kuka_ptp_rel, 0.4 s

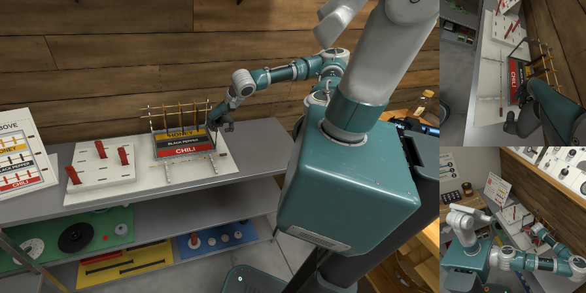R joints 75 95 -86 133 67 -63 38, 364 -315 192, -24 -6 -97, 97 9 -24, 14, tips 17 26 106, 18 68 108, 1 42 73, -10 40 66, -22 39 59. Torso joints 758. Base. Camera 146 370 760, 23 -71 -67, -93 -37 7

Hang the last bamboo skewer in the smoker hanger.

PTP_REL {A1 -3.46, A2 -12.35, A3 -2.17, A4 -1.29, A5 -16.91, A6 -14.67, A7 45.24}
GRIP(11.0)
SET_thumb({thumb_x 0.0, thumb_y -1.2, thumb_z 0.5})
SET_index({index_x -0.3, index_y 2.5, index_z 1.7})
SET_little({little_x -0.2, little_y 0.0, little_z 0.9})
